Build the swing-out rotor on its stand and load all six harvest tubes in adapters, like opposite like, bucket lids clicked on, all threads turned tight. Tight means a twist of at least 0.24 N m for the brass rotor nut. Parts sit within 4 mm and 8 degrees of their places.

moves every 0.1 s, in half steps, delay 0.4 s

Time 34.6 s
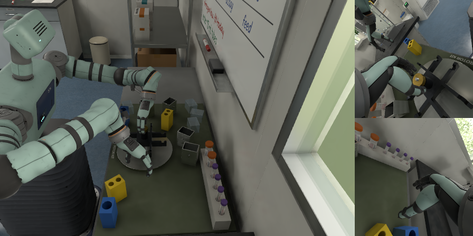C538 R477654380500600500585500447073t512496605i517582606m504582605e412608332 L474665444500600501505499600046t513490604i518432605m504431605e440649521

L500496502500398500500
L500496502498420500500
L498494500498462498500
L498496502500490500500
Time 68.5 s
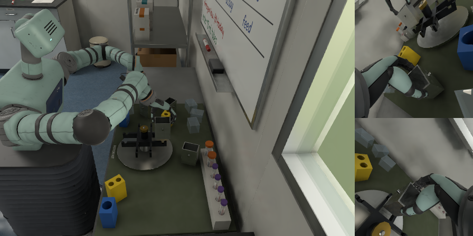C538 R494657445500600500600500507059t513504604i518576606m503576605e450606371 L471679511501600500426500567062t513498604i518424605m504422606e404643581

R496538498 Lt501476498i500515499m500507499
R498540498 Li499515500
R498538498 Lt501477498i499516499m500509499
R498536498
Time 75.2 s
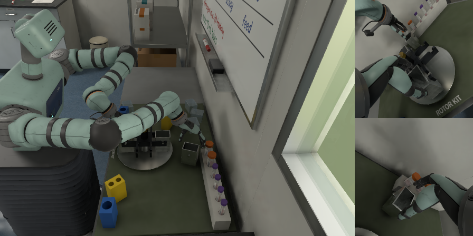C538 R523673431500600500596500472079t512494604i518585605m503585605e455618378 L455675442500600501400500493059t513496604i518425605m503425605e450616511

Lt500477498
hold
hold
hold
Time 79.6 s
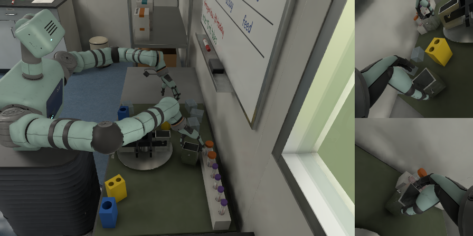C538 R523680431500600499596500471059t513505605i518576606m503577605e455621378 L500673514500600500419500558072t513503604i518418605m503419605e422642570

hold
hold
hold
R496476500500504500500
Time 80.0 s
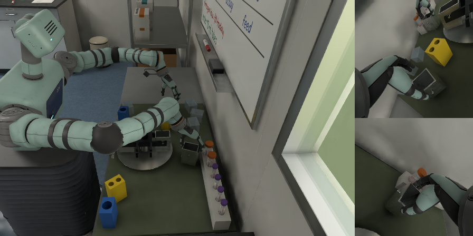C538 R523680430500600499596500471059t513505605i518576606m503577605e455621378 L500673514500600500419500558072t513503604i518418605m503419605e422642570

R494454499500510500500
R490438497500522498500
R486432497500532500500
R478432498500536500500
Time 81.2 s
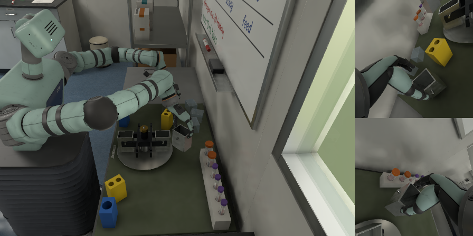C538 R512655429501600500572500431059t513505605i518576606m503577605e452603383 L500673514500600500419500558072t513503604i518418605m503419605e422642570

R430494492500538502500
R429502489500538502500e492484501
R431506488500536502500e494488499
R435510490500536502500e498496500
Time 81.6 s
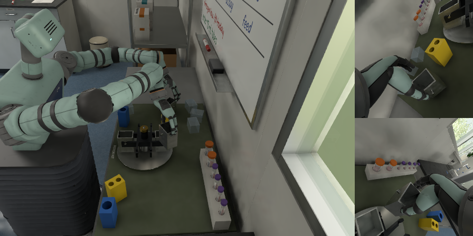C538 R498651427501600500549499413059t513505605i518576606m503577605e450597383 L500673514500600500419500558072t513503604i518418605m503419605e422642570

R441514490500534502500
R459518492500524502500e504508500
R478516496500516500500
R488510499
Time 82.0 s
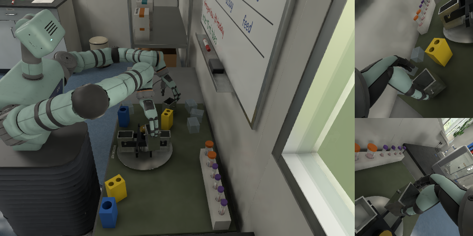C538 R483652425500600500523500403059t513505605i518576606m503577605e448593382 L500673514500600500419500558072t513503604i518418605m503419605e423642570

R492502499500504502500
hold
hold
hold
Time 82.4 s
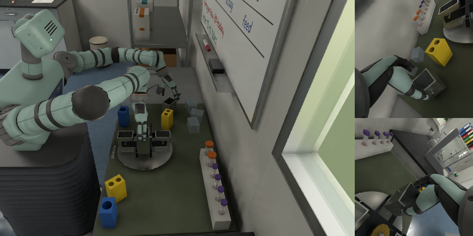C538 R476656424500600500507500400059t513505605i518576606m503577605e448594381 L500673514500600500419500558072t513503604i518418605m503419605e423642570

R498500500 L496514500t500494500i500506500m500505500
R500502500502498498500 L496530500
R500504500t502521498i499487500 L498528500t500495500i500506500m500505500
R498506500 L498518500t500495500i500506500m500505500
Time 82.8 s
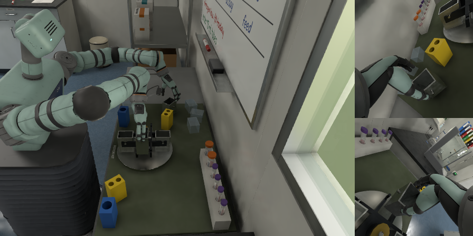C538 R476656424499600500506500400059t513505605i518576606m503577605e448594382 L500673514500600500419500558072t513503604i518418605m503419605e423642570

R496512500 L498508498t500495500i500506500m500505500
R496516498 Lt500495500i500506500m500505500
R498526498 L498498498t500495500i500505500m500505500
R498534498 Lt500495500i500506500m500505500
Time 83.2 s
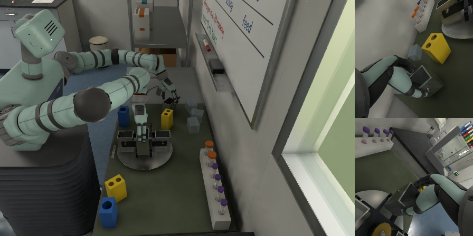C538 R476658424500600500506500400059t513505605i517576606m503577605e449596381 L500679514500600500419500558059t513497604i518426605m503425605e422645570

R498538498 Lt500495500i500505500m500505500
R498538498 Lt500495500i500500501m500505500
R496538498 Lt500501500i500499500m500506500
R496536498 Lt500496500i500504500m500501500
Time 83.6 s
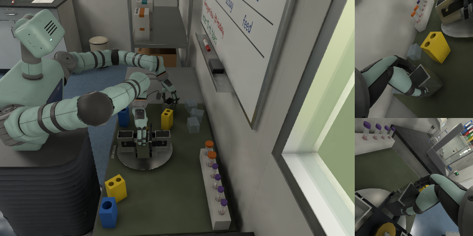C538 R476663424500600500507500400059t514505605i517576606m503576605e450598381 L500680514500600500419500558048t513491604i518432605m503430606e422645570

R498524500 Lt500487499i500509499m500503499
R498512500 Lt501479497i500513498m500505498
R498502498t500521498m501492500 Lt501478496m501507498
Lt501478495i499514497m501508498
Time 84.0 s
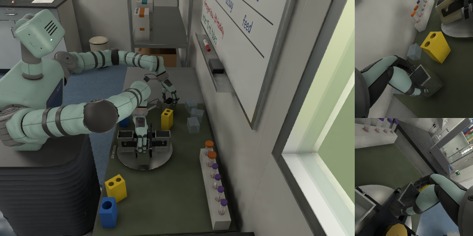C538 R476673424500600500506500400059t514505605i517576606m503576605e453605382 L500680514500600500419500558044t513490605i518433606m503434606e422645570

Lm500509498
hold
Li500514497
hold
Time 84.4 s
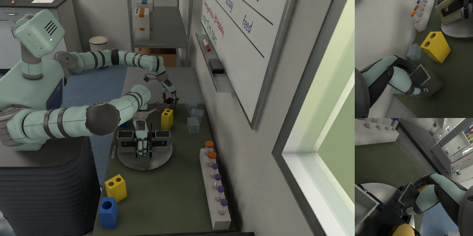C538 R476675424500600500507500400059t513505605i517576606m504577605e453607382 L500680514500600500419500558041t513488605i518435605m503434605e422645570

hold
Rt500511500i500493500m500496500 L496470498
Rt501500500i500499500m500499500 L496440498
R496496498t500499500i500501500m500501500 L498414498
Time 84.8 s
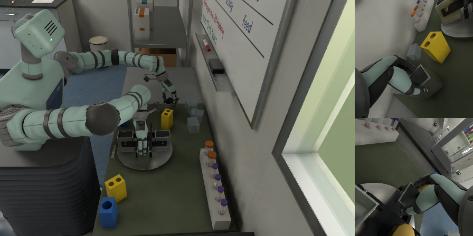C538 R476675424500600500506500400059t513505605i517576606m504577605e453607382 L500680514500600500419500558041t513488604i518435605m503435605e422645570

R496492498t500499500i500502500m500502500 L495400493500498500500
R498478498t500499500i500502500m500503500 L481406468500486500500
R497464492t500498500i500503500m500503500 L467424441500472500500
R485464464t500494500i500504500m500503500 L457448420500466500500
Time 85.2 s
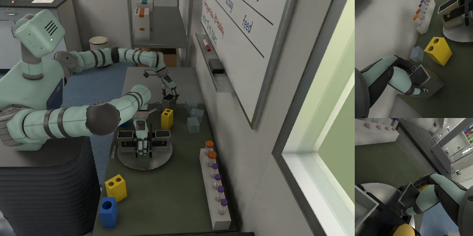C538 R476675424500600500506500400061t513503605i517577606m504577605e453607382 L500672514500600500419500558041t513488604i518435605m503435605e422642570

R474470433500502500500t500495500 L450468407500466500500
R468480413i500500499e471490421 L449482403500466500500
R465490404500502500500i500499500 L449490403500466500500e547474444
R463498402498504500500 L447494403498466500500
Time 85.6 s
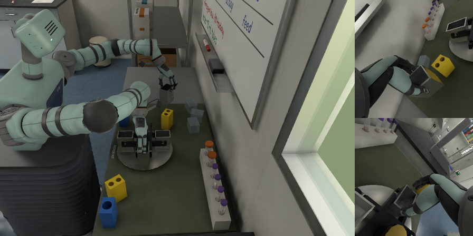C538 R475670423500600500507500400066t513501605i518580606m504580605e452604381 L495654506500600500411500546041t513488604i518435605m503435605e425631569

R465502404 L449502405498468502500
R465498406 L452504409498468500500
R463502404500502500500 L455510419498470500500
R463504404500504500500 L467512443500478500500
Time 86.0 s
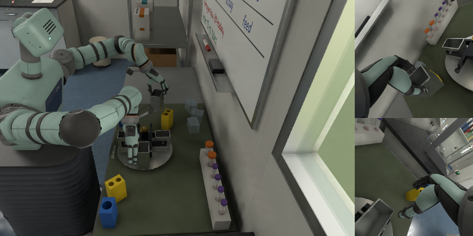C538 R469667404501600501505501400072t513497604i518582605m504582605e445601364 L484652485501600501402500522041t513488604i518435605m503435605e433623560

R465504406 L479512466500486500500
R468506415498502502500 L489508485498492502500
R469506425 L494502495498496502500
R477506444498502500500
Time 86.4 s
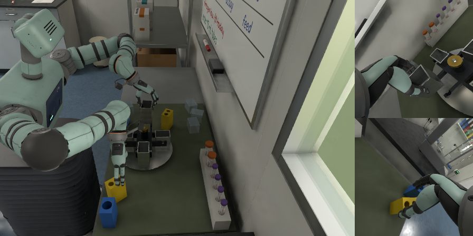C538 R461668383501600501503501400072t513497604i518582605m504582605e432601346 L475654466501600500400501499041t513488604i518435605m503435605e443614542

R485504464 L498496502
R492502483 Lt502478496m501508498
R495500493
hold
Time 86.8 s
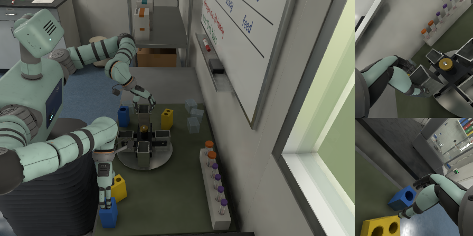C538 R454671363500600501502501400072t513497604i518582605m504582605e412603330 L473656462500600500400500494041t513488604i518435605m503435605e445612536

R498496502
hold
hold
hold
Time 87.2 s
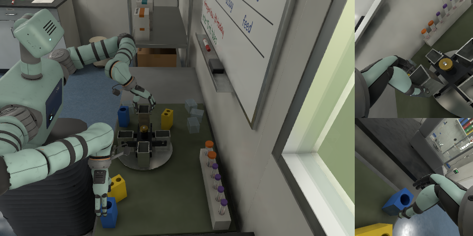C538 R453672360500600500501500400072t513497604i518582605m504582605e409604329 L473656462500600500400500494041t513488604i518435605m504435605e445612536

hold
R498496504 L498496504
L497496506
R498496504
hold
Lt503478495
R498498502t500503500i500498500m500498500
R498512502t500505500i500496500m500495500 L498498502500498500500
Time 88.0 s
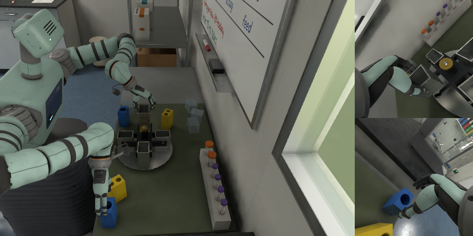C538 R453671361500600500501500400072t513497604i518582605m504582605e410604329 L473656463500600500400500494041t513488604i518436605m504435605e445612537

R498524504t500505500i500496500 L500500502
R498522504t500505500i500496500m500495500 L500504502502498500500
R498514502t500505500i500496500m500495500 L498508502
R498506502t500505500i500496500m500495500 L496510502
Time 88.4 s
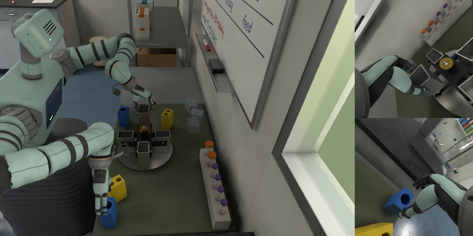C538 R453672361500600500501500400071t513498605i518581606m504582605e410604329 L473656463500600500400500494041t514488604i518435605m504435605e445612537

Rt500504500i500496500m500495500 L496516502
Rt500504500i500496500m499500500 L496526502
Rt499500500i500501500m499500500 L498534502
Rt500508500i500496500m500497500 L498538502
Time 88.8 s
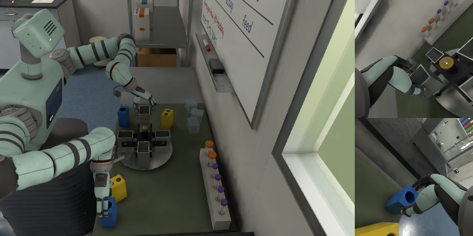C538 R454677361500600500501500400059t513504605i517576606m504575605e412605330 L474658463500600501400500492041t514488604i518435605m504435605e445613536

Rt501516499i500491500m500494499 L498538502
Rt501522497i500487499m501492498 L498538502e506542501
Rm500492499 L498536502498500498500t500478496e504542500
Rt501521497i500486499m500491499 L498526502
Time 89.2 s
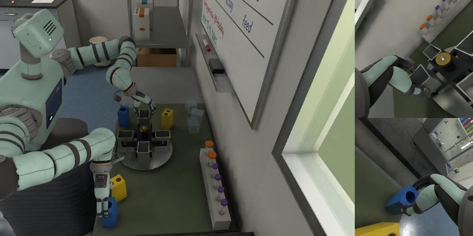C538 R453677361500600500501500400055t513506605i517573605m503574605e412606330 L474664463500600501400500492041t514488604i518435605m504435605e446617536

L498510502
L498502502
hold
hold
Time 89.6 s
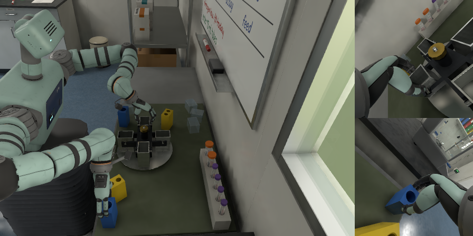C538 R453677361500600500501500400051t513508605i518572605m504572605e412606330 L474674463500600500400500492041t514488604i518435605m504435605e447624536

hold
R498470502 Lt501489499i499507499m500504499
R498442502 L498496502t500499500i500500501m500501500
R498416502 L496494502t500501500i500499500m500499500
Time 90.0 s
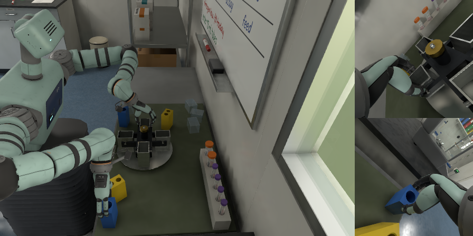C538 R453677361500600500501500400051t513508605i518572605m503572605e412606330 L474676463500600500400500492041t513488604i518435605m504435605e447626536

R499400506 L496492502t500501500i500498500m500498500
R506402525 L498478504t500501500i500498500m500498500
R514414547e531450535 L505464509500504500500t500502500i500497500m500497500
R523434572498498502500e553436555 L527466529500516500500t500505500i500495500m500494500
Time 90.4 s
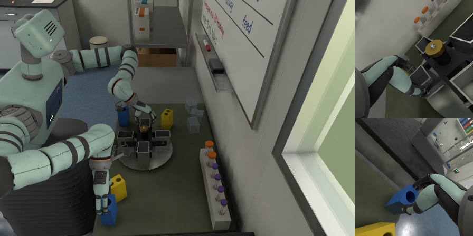C538 R453671361500600500501500400051t513508605i518572605m503572605e410604329 L474675463500600500400500492042t513490605i518435605m504435605e447626536

R530454589498496500500e568444569 L549474553500528500500t500504500m500495500
R535474600 L562482568500534500500t500502500
R535484602 L568490571500536500500
R533492599502498500500 L566498566500534500500t500499500
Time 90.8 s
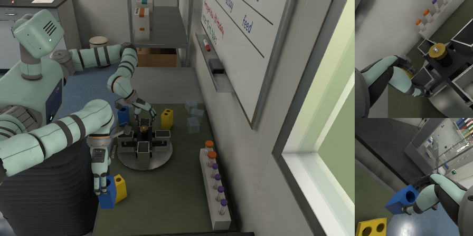C538 R455652366500600501501501400051t513508605i518572605m503572605e410597332 L474671463501600500400501494047t513491605i518432606m504432606e447623537

R533498599 L559504560500532498500
R533504599502498498500 L540510542500524498500
R533508599502496498500 L522514524500516498500
R533512594 L509510511
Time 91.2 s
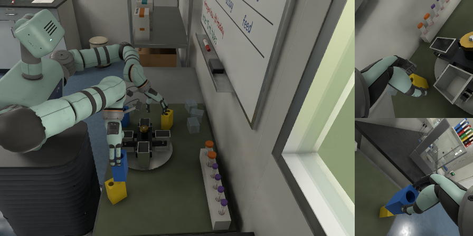C538 R463645387500600499503499400051t513508605i518572605m503572605e425587348 L487668476500600500402500518054t513495605i518428606m504427606e440629551

R530512583 L502502504500504500500
R520512562502498498500 L498498500
R512510539
R506506517
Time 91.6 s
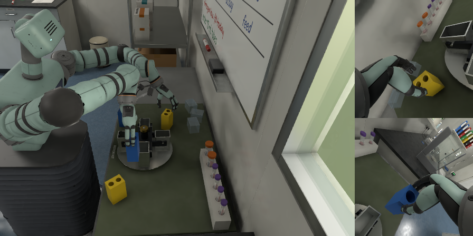C538 R470646409500600500505500400051t513508605i518572605m503572605e439586368 L497670486500600500406500535054t513494605i518428606m504427606e436634557

R502502504
hold
hold
R498496500
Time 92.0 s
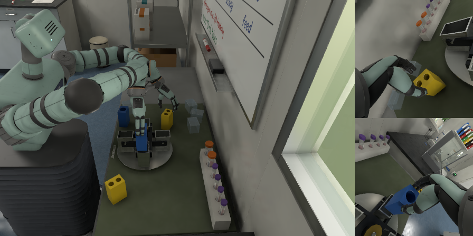C538 R475649424500600500506500400051t513508605i518572605m503572605e445589381 L498671487500600500407500537054t513494605i518428606m504427606e435635558

hold
hold
hold
R498496496 L498496498
R496498496 L498496496
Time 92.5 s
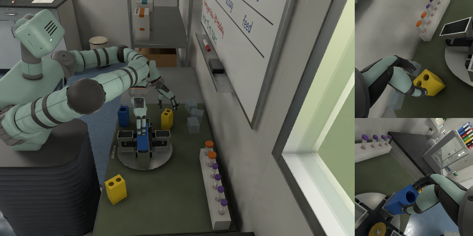C538 R476650424501600500506500400051t513508605i518572605m503572605e446589382 L498671487500600500407500537054t513494605i518428606m504427606e435635558

R496498496
hold
hold
R498496500
L496506500t500495500i500504500m500505500
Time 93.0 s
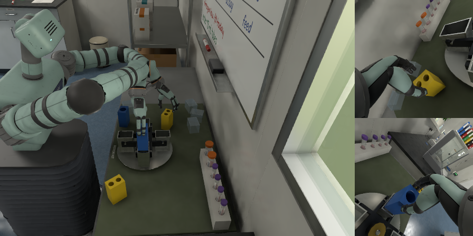C538 R476650424501600500506500400051t513508605i518572605m503572605e446589382 L498671486500600500407500537054t513494605i518428606m504427606e436635557

R498498502498498500500 L496522500
R500502502e508514501 L496526500i500504500m500505500
R500506500500498500500e508516497 L498520500t500496500i500505500m500505500
R498510498 L498512500t500496500i500505500m500505500
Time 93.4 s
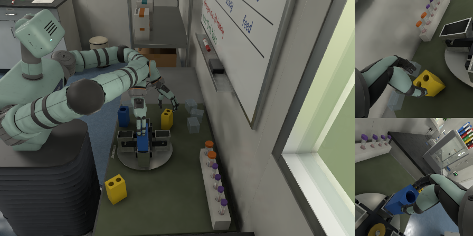C538 R476650424501600500506500400051t513508605i518572605m503572605e446589382 L498671486500600500407500537053t513494605i518428606m504427606e436635557

R496514498 Lt499496500i500505500m500506500
R496522500 Lt499496500i500506500m500506500
R498536500 Lt500499500i500506500m500501500
R498546500 Lt500496499i500503499m500502499
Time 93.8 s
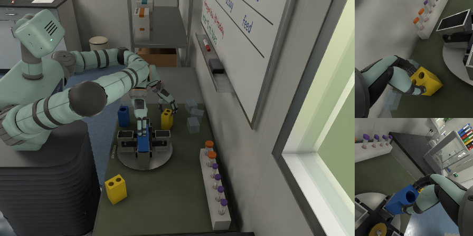C538 R476652424501600500508500400051t513508605i518572605m503572605e447591382 L498677487500600500407500537040t513488605i518435606m504435606e435638558

R498548498 Lt501487498i500506498m500504498
R498546498 Lt502480496i499511497m500506498
R496546500 Lt502479495i499512497m500507498
R496538500 Lt501479495i499514497m500508498
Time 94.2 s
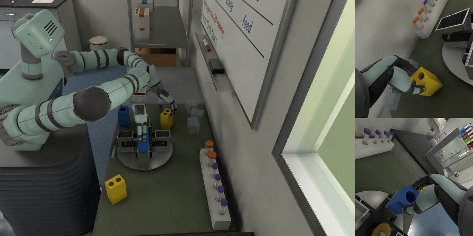C538 R476658424501600500508500400051t513508605i518572605m503572605e449595382 L497677487500600500407500537036t513487605i518439606m504438606e435638558

R498520498t500521497i499486499m501491499
R498506498 Li500514497
hold
hold
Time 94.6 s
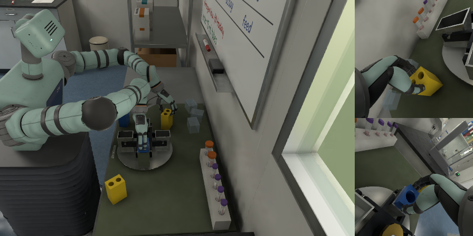C538 R476670424500600500508500400051t513508605i518572605m503572605e452604382 L498677487500600500407500537034t513485604i517439605m503438605e435638558

Rt500516498i499490499m501493499
R498494500t500505500i500497500m500498500 L498494498
Rt500499500i500501500m500501500 L498478496500504500500
R498492500t500499500i500501500 L497462490500510500500
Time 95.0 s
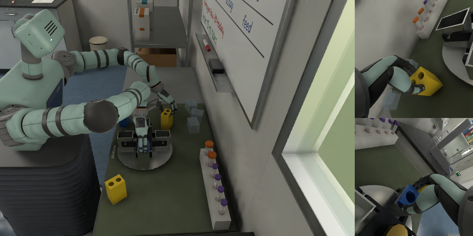C538 R476672424501600500508500400051t513508605i517572605m504572605e453605382 L498677487500600500407500537034t513485604i518439605m503439605e435638558

R498478496500498500500t500499500i500502500m500502500 L494452477500520498500
R503464490500494500500t500498500i500502500m500503500 L493448465500528498500
R515460473500484500500t500495500i500505500m500505500 L494448459500532500500
R528458454500474500500i500503500 L494452455500534500500
R537458443500466500500i500502500e475478447 L492452453500534500500
